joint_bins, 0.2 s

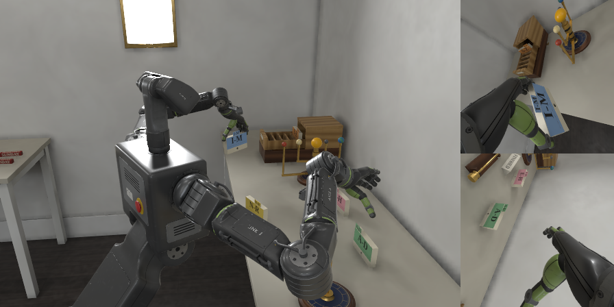R joints 52 84 -31 127 54 -68 -12, 472 -407 286, 48 -61 -63, 79 62 1, 96, tips 15 -37 106, 21 130 107, 4 130 108, -13 131 104, -31 125 84. L joints 102 63 -87 97 67 -83 41, 537 379 243, -6 15 -99, -98 -19 3, 96, tips 15 18 120, 22 -117 117, 3 -111 121, -12 -109 120, -28 -107 100. Torso joints 360. Base. Camera -359 -947 803, 51 78 -37, 83 -55 -1

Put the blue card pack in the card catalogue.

128 128 128 128 128 128 128 255 128 128 128 128 128 128 128 128 128 128 128 128 128 128 128 129 150 137 130 151 143 72 255 128 128 128 127 128 129 129 129 129 128 128 128 128 128 128 128 128 128 128
